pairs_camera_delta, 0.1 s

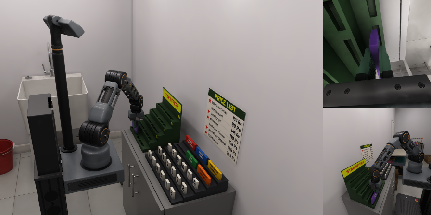R -173 117 1855, -4 90 43, -93 12 -34, 11. Base. Camera 978, 4 -91 -42

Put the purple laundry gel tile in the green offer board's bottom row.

position x=-1 y=+4 z=+1 grip=-11 | base forward=+0 left=+0 turn_left=+0.0
